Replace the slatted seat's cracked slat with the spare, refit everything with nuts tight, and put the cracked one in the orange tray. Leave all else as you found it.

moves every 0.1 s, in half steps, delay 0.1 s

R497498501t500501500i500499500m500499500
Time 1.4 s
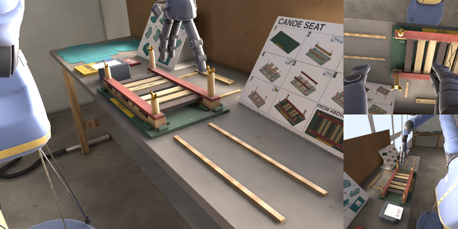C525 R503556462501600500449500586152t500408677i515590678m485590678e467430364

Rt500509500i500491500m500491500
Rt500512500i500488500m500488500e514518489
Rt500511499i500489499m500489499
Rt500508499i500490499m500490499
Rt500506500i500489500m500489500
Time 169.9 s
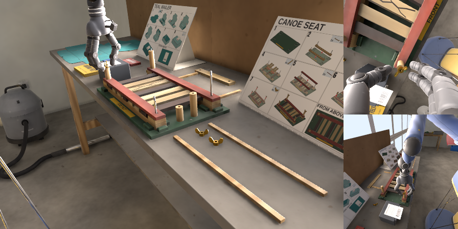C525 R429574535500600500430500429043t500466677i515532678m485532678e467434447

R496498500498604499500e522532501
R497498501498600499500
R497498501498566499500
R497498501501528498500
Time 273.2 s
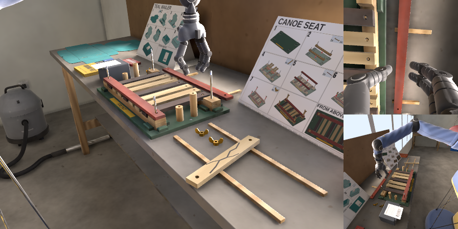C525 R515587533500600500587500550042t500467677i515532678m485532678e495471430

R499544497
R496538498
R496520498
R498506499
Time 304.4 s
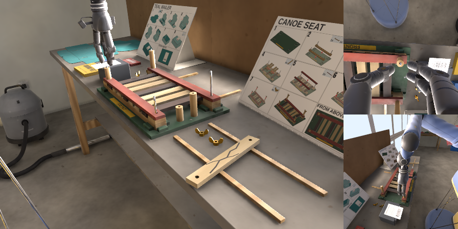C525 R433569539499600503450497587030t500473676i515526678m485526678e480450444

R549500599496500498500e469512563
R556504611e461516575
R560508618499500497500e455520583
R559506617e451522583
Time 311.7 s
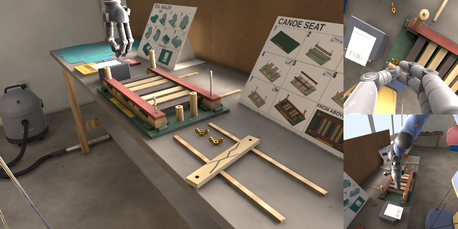C525 R443565538500600500591500458000t500492675i515506677m485502676e428404452

R485488459500392500500e449468493
R485488459500394500500e449472493
R486492461499404502500e480482487
R488500467499418502500e531500474
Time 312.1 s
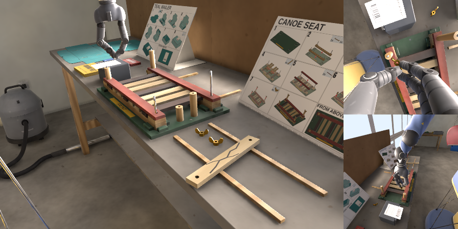C525 R441564529501600500594499533000t500492675i515506677m485502676e418397449

R492514479499444502500e565518476
R497530488500470500500e572530490
R497526497500488500500e551528502
R496512500e524516504
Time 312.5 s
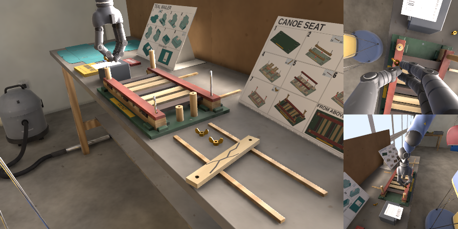C525 R440568525500600500577500564000t500492675i515506677m485502676e430401446

Re507506503
hold
hold
hold
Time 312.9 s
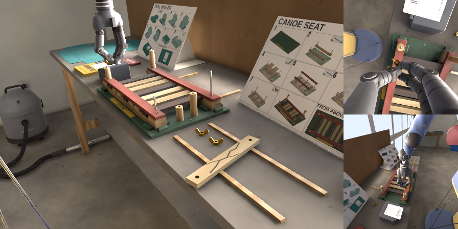C525 R439568525500600500577500564000t500492675i515506677m485502676e431401446

hold
hold
hold
hold
hold
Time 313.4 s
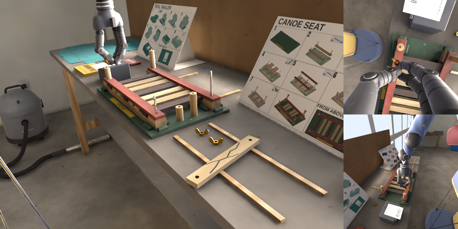C525 R439569525500600500577500564000t500492675i515506677m485502676e431401446

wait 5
R497498503
hold
hold
R495498502
R488498517504498502500
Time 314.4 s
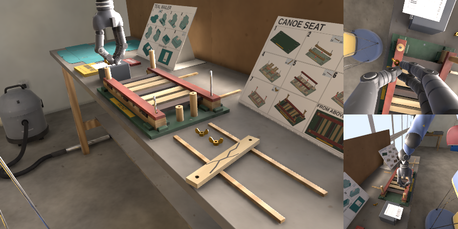C525 R439569525500600500577500564000t500492675i515506677m485502676e431401446

R479500533507498503500
R475502542508500506500
R477502538508500506500
R484500522
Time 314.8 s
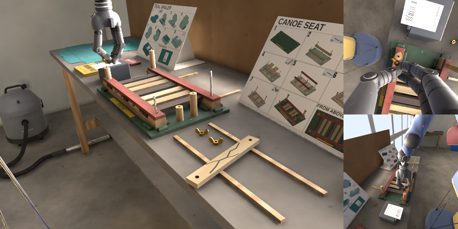C525 R436569532497600505577499564000t500492675i515506677m485502676e433403447

R492502508
R496506500
R498508499
R498510499
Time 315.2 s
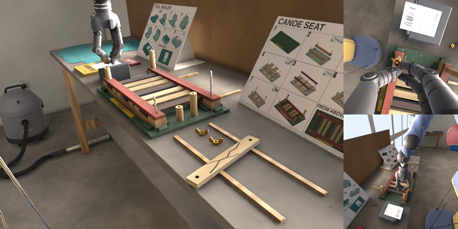C525 R434570534496600506576499565000t500492675i515506677m485502676e435405448

R497510501
R497510501
R497510501
hold
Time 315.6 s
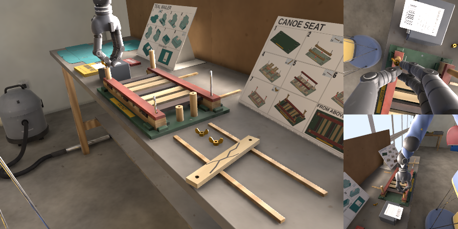C525 R435573534496600506576499565000t500492675i515505677m485502676e436406450

hold
hold
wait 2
R497492501498500499500
R497486501495500496500
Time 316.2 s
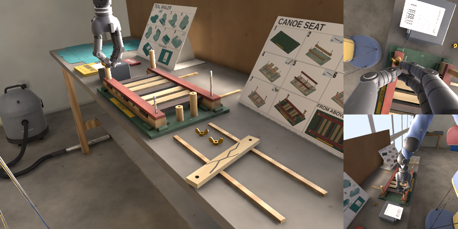C525 R435573534496600506576499565000t500492675i515505677m485502676e435406450

R497480501493500495500
R497478501493500495500e495500502
R499480497494500498500e511504496
R507486490494500498500e513506495
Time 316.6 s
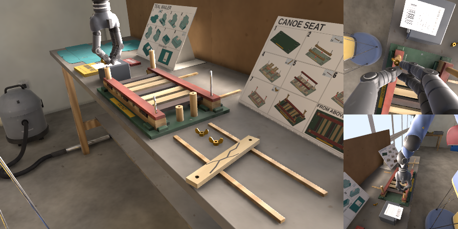C525 R435569533499600502576499565000t500492675i515505677m485502676e433405450

R511492479e513502490
R514496471e513498484
R519496467e513496480
R516498468498500499500i500484493m500490496e512498481
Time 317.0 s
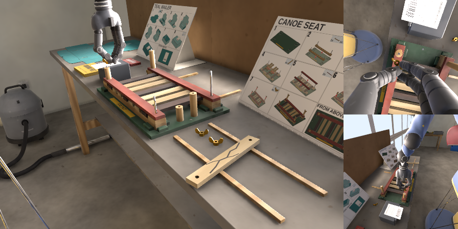C525 R438569529500600500576500565000t500492675i515505677m485502676e435404447

R509498480
hold
hold
hold
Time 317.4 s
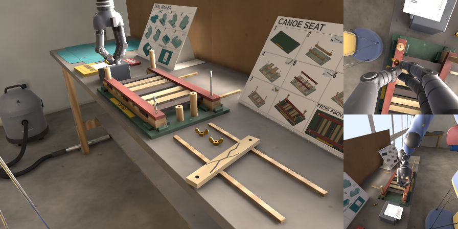C525 R440568525500600500576500565000t500491675i515505678m485501676e436404444

hold
hold
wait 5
R488500517504502502500
R479500534509502504500
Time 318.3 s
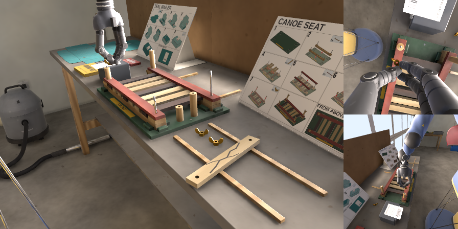C525 R440568525500600500576500565000t500491675i515505678m485501676e436404445

R474500541511500505500
R476500535510500502500
R484502522
R492502508t500514494i500484492m500490495
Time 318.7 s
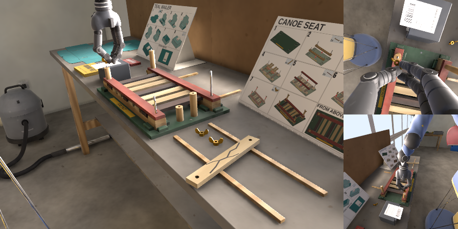C525 R435569533498600506577498564000t500491675i515505678m485501676e439406446

R497506503502500501500
R497508501
R498510499
R498510499
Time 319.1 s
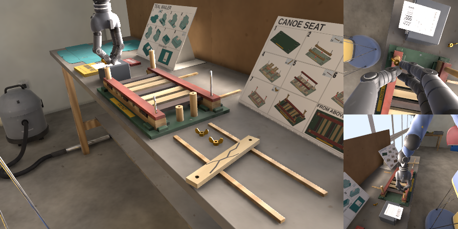C525 R435571534497600507577497564000t500491676i515505678m485501676e440407446

R496512500
R497510501
R497506501
hold
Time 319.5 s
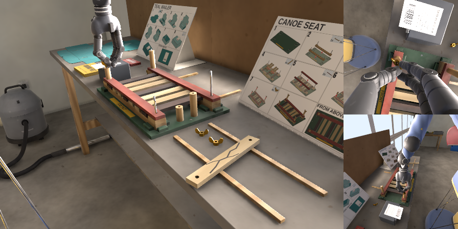C525 R435573534497600507577498564000t500491676i515505677m485501676e441409447

hold
hold
hold
R497494501496500498500
R497486501494500498500
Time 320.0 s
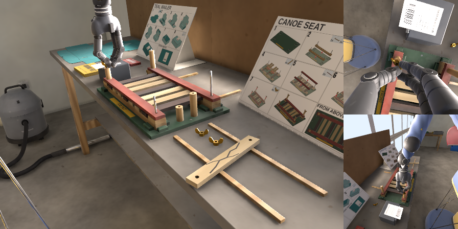C525 R435573534497600506577498564000t500491676i515505677m485501676e440408448

R497482501494500498500
R497480501493500497500
R502482496493500497500
R504484491494500498500e482490505
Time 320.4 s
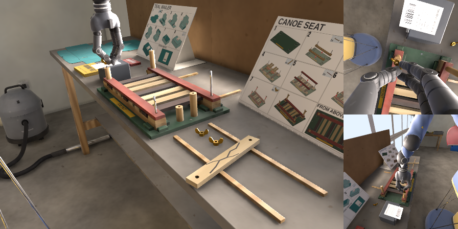C525 R435569533499600502577499564000t500491676i515505677m485501676e436406449

R511490479496500498500e492492494
R515496470
R519500465
R518498469
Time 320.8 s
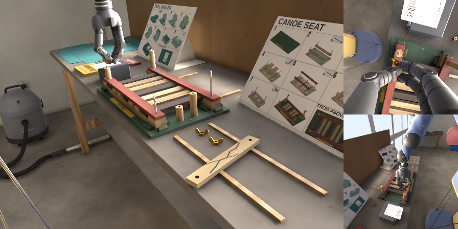C525 R439569528500600500577500564000t500491676i515505677m485501676e436404445

R509498480
hold
hold
hold
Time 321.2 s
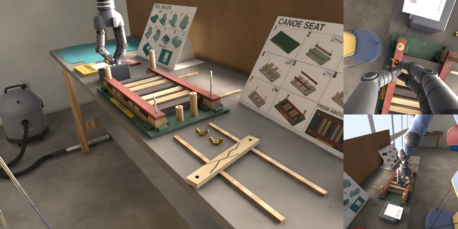C525 R440569525500600500577500564000t500491676i515505677m485501676e437404444

hold
hold
hold
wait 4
R488498519503500499500
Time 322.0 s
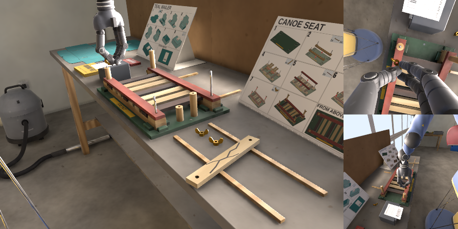C525 R440569525500600500577500564000t500491676i515505677m485501676e437404444

R479500534507500499500
R474500541509500499500
R475500537509500499500
R483502523
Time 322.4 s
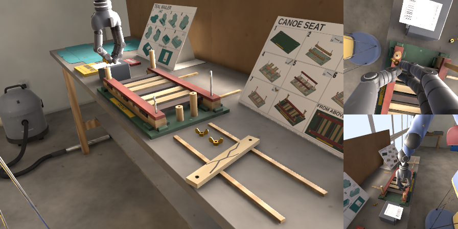C525 R436569533500600505577496564000t500491676i515505677m485501676e437405446

R494504508
R497506501
R498508499
R496510500
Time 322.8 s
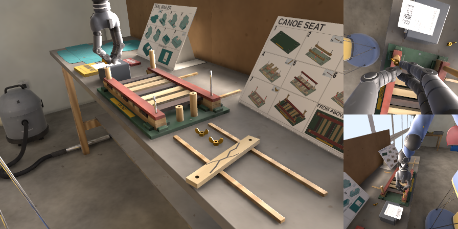C525 R435570534500600506577496564000t500491676i515505677m485501676e437407448

R497510501
R497510501
R497508501
R497506501
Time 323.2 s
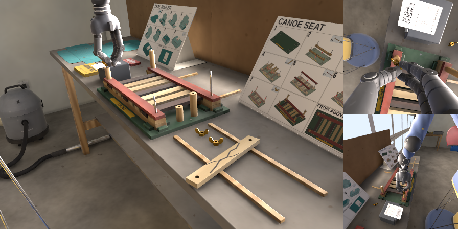C525 R435572534500600506577496564000t500492675i515505677m485501676e438408449

hold
hold
R496502500500500500500
hold
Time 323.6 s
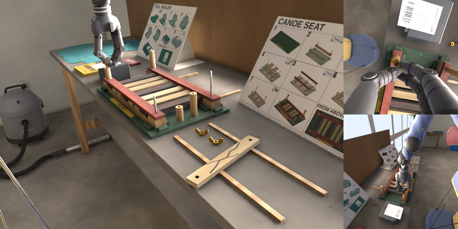C525 R436573534500600506577496564000t500492675i515505677m485501676e438408449

hold
R496496500498500499500e490498509
R496488500496500498500e485494509
R496482500494500499500
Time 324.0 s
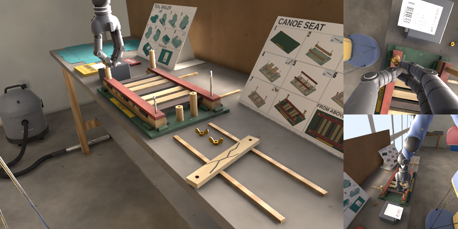C525 R435572534500600505577497564000t500492676i515505677m485501676e437407449

R497482501494500499500
R503482497494500499500
R507484490494500499500
R511490479
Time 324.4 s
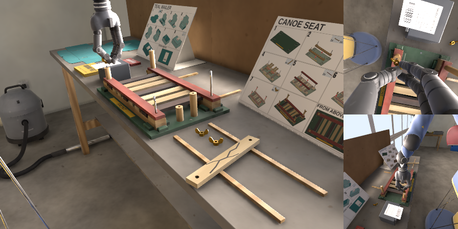C525 R436569533500600501577499564000t500492676i515505677m485501676e435405449

R515496470
R517498466
R515498470
R508498482
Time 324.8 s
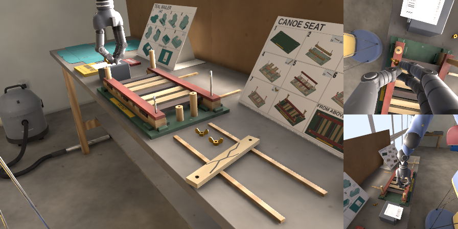C525 R440568526500600501577500564000t500492676i515505677m485501676e437404444

R502498494498500499500
R497498501
hold
hold
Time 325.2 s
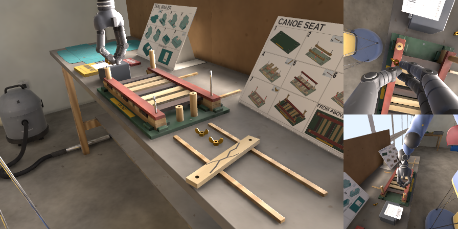C525 R440568525500600500577500564000t500492676i515505677m485501676e437404444

hold
hold
hold
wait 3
R498478504500506500500
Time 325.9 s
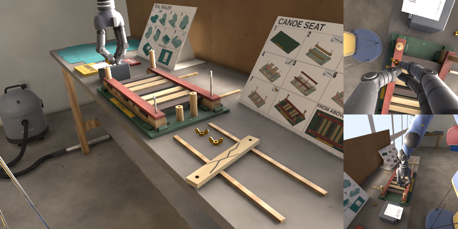C525 R440568525500600500577500564000t500492676i515505677m485501676e437404444

R499462508500518500500
R502468516500540500500e506500492
R504486526500564500500
R508498538498586499500
